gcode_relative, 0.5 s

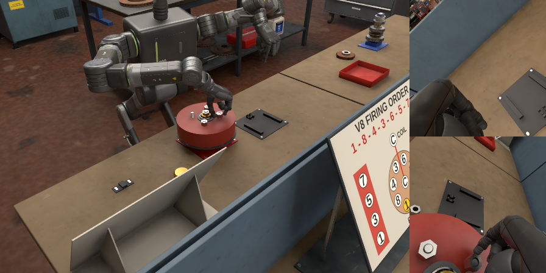R 519 -39 949, 0 0 -100, 17 98 0, 14, tips 15 26 125, 15 68 126, 6 43 72, -10 41 64, -22 39 58. L 419 257 1047, 0 -1 -100, -100 -2 0, 0, tips 21 -44 81, 18 -48 125, 6 -44 74, -10 -40 66, -22 -39 60. Base. Camera 1424 -686 1639, -69 44 -58, 56 83 -3

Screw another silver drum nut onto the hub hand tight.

T1 G91 G1 X-10.9 Y21.8 Z-0.1 A0.0 B0.0 C0.0 S4.2
T1 M100 (index) 0.2 -0.5 -1.0
T1 M100 (middle) 0.3 -0.5 1.2
T1 M100 (little) 0.0 0.3 1.1
T2 G91 G1 X-0.1 Y-0.4 Z0.1
